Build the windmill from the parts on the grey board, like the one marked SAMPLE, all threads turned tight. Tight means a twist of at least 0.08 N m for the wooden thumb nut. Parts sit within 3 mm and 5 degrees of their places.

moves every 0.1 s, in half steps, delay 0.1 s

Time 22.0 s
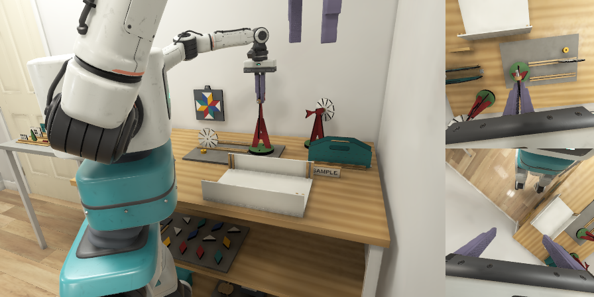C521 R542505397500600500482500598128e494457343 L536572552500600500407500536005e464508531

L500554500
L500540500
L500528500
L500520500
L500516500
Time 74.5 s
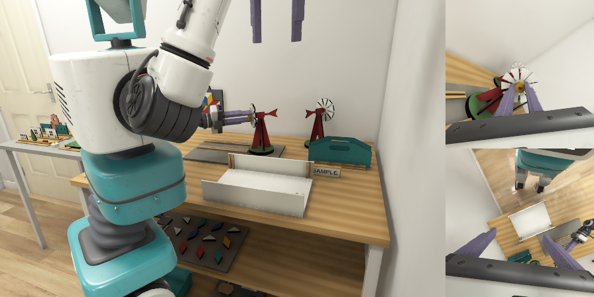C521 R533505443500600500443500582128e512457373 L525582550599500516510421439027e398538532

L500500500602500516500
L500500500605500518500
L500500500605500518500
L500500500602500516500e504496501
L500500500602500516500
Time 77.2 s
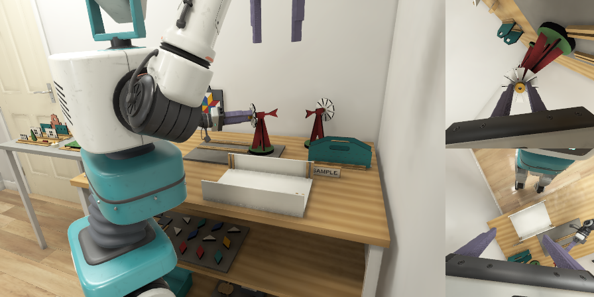C521 R533505443500600500443500582128e512457373 L526582550599500516491585552036e398538532

L502500500395500482500
L500502500396500484500
L498500500397500482500
L500500500397500482500e504498501
L500500500395500482500
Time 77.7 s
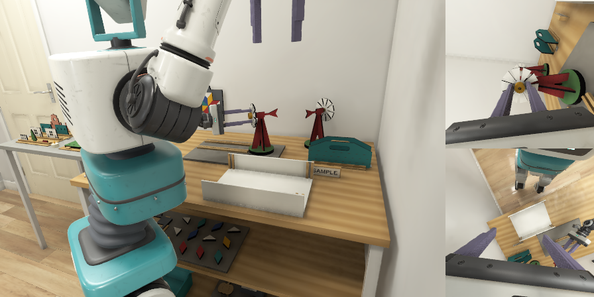C521 R533505443500600500443500582128e512457373 L526582550599500516507590458036e398538532

L500498500395500482500
L500500500395500482500
L500500500397500482500
L500500500397500482500e504496501
L500500500395500482500
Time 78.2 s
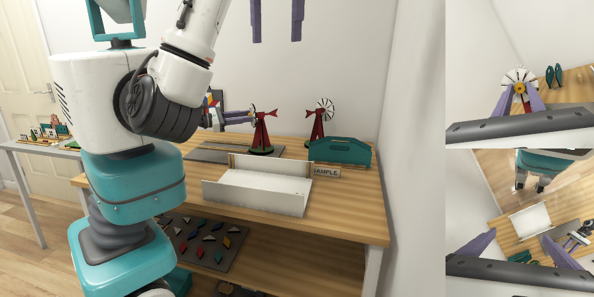C521 R533505443500600500443500582128e512457373 L526582550599500516516503401036e398538532

L500500500395500482500
L500502500397500482500
L500498500397500482500
L500500500395500482500e504498501
L500500500395500482500
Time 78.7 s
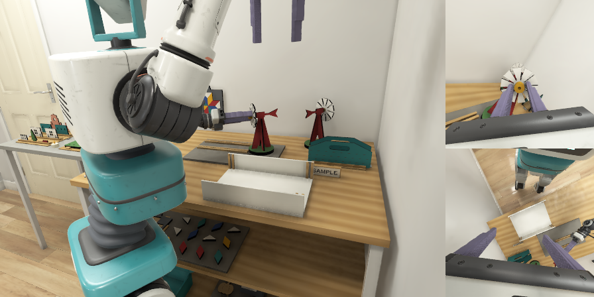C521 R533505443500600500443500582128e512457373 L526582550599500516510423437036e398539532

L500500500395500482500
L500500500398500484500
L500500500397500482500
L500502500395500482500e504496501
L500500500395502482500
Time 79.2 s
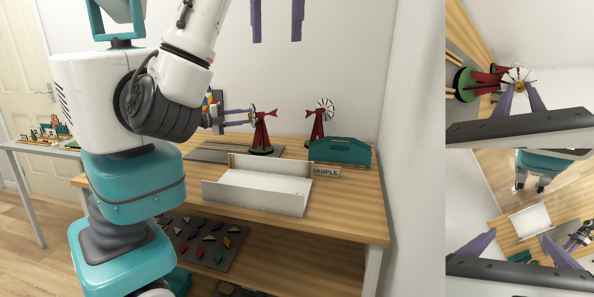C521 R533505443500600500443500582128e512457373 L526582550599500517495405530036e398539532

L500498500397500482500
L500500500404500485464
L500500500435500489500
L500502500473500497500
L500500500500500500500
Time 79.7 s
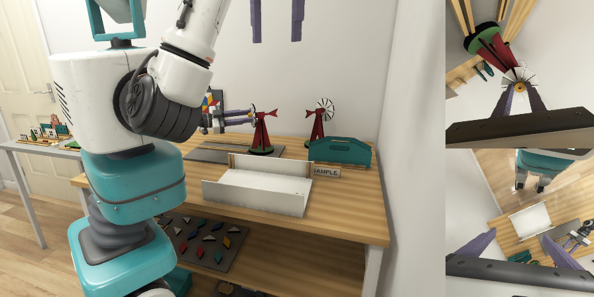C521 R533505443500600500443500582128e512457373 L526582550599500516485455588027e398539532

L500502500519500503500
L500500500552500509500
L500500500586500515500e502494502
L500500500603500518500
L500500500605500518500
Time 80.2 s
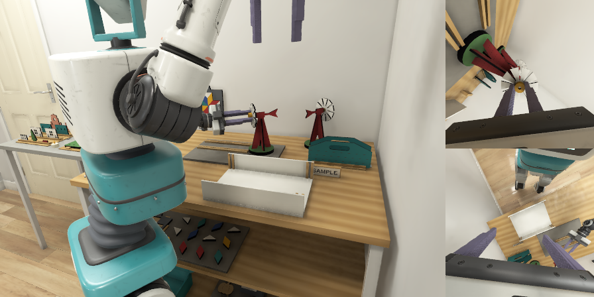C521 R533505443500600500443500582128e512457373 L526582550599500516490418557027e398538532

L500500500603500518500
L500500502603500518500
L500500500603500518500e504496501
L500500500604500516500
L500500500605500518500
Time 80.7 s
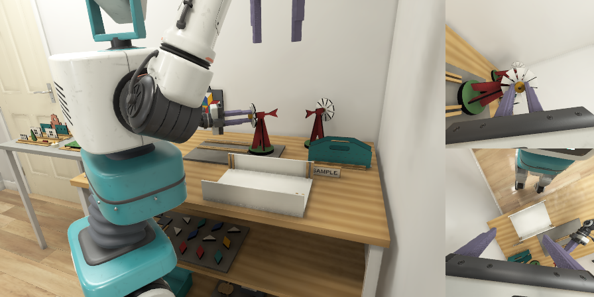C521 R533505443500600500443500582128e512457373 L526582550599500516507411455027e398538532

L500500500603500518500
L500500500602500516500
L500500500604500516500e504498501
L500500500605500518500
L502500500605500518500
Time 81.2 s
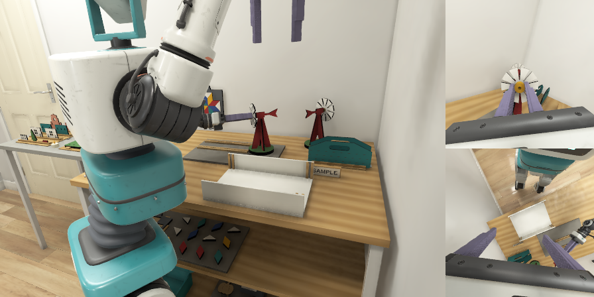C521 R533505443500600500443500582128e512457373 L526582550599500516516481403027e398538532

L500500500603500518500
L500500500602500516500
L500500500604500516500e504496501
L500500500605500518500
L502500500603500518500
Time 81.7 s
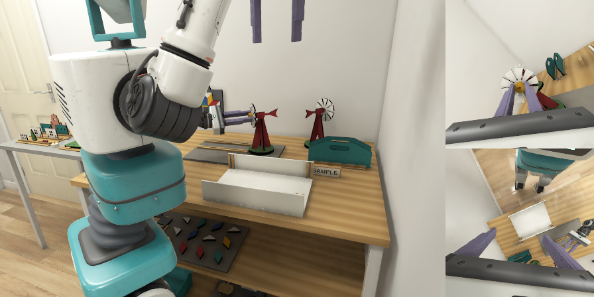C521 R533505443500600500443500582128e512457373 L526582550599500516511572431027e398538532

L500500500603500518500
L500500500605500518500
L500500500604500516500e504496501
L500500500603500518500
L502500500601500516500
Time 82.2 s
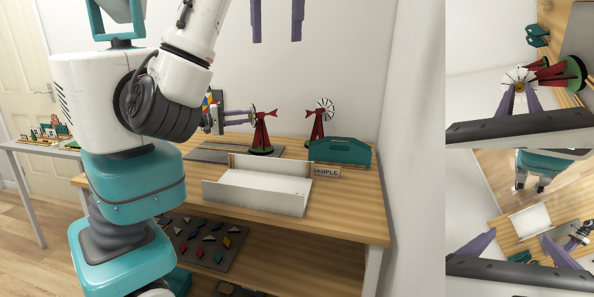C521 R533505443500600500443500582128e512457373 L526582550599500516497597522027e399538532

L500500500582500514500
L500500500557500510500
L500500502531500505500
hold
hold
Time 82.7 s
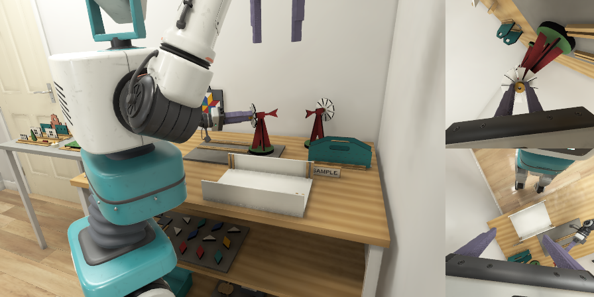C521 R533505443500600500443500582128e512457373 L526582550599500516489570570027e398538532

L500500500500500500511
hold
hold
hold
L496500501
L473500495
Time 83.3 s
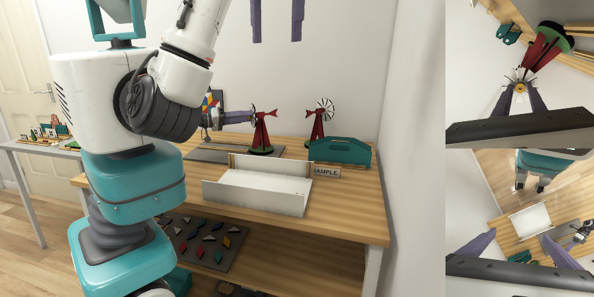C521 R533505443500600500443500582128e512457373 L526582550599500516489570570038e398538532

L445502490500500500540
L437500489500500500540
L444500492500500500521
L464500494
L483500497
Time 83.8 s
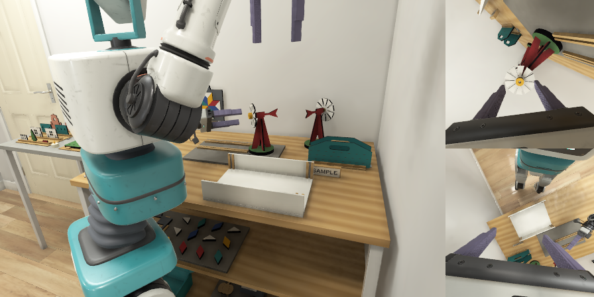C521 R533505443500600500443500582128e512457373 L512582548599500517488570570080e386535530

hold
hold
L500500500
hold
hold
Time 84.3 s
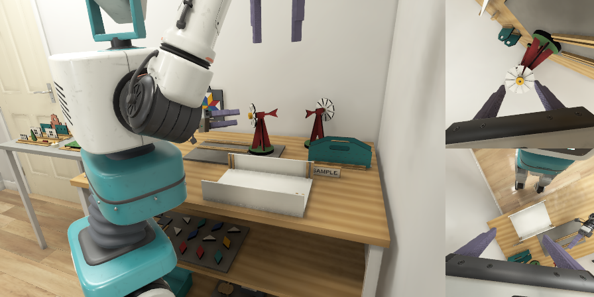C521 R533505443500600500443500582128e512457373 L511582548599500516488570570080e386535530

hold
hold
hold
hold
hold
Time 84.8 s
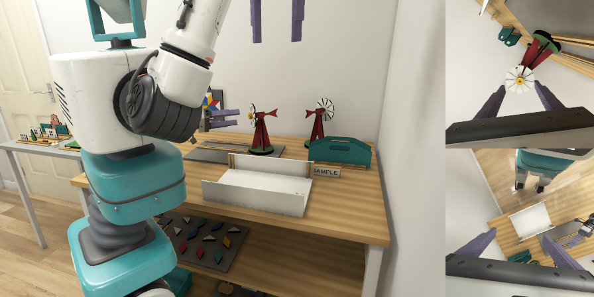C521 R533505443500600500443500582128e512457373 L511582548599500516488570570080e386535530

done
